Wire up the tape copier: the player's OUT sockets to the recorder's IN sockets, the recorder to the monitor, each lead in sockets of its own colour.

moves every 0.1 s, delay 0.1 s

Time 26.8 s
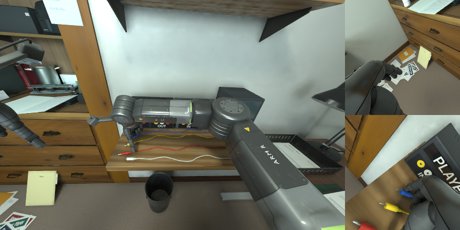C531 R461594346511599492471511595072t515488623i515606624m506544574r490540566l478539560e543541317 L415551298504598517598500481096t515512623i521394624m504394625r487393622l472396602e390508223 E480522

R506491514498499513500t500515500i500489501
R507501520498499517500t500511496i500488499
R508506522498498519500t500509491i500489494
R507508521499498519500t501512484i500488486
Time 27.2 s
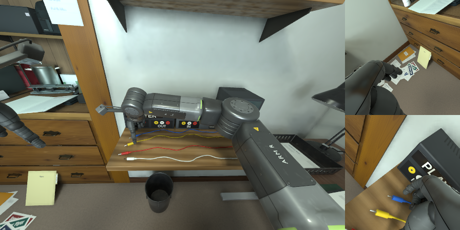C531 R462592353493599490468507595047t516505622i515591624m506544574r490540566l478539560e554546319 L415551298504598517598500481096t515512623i521394624m504394625r487393622l472396602e390508223 E480522

R506506519499498518500i501488484
R505505515499499515500t500511491i501490489
R504504511499499511500t500511497i501490496
R502502505500500506500t501511498i501490499
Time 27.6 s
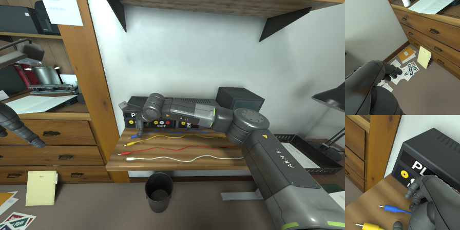C531 R463594359473596488465502594028t516517608i516577608m506544574r490540566l478539560e562552320 L415551298504598517598500481096t515512623i521394624m504394625r487393622l472396602e389508223 E480522

Rt501509499i501488500
Ri501495500
Ri501495500
Rt500500501i500499499
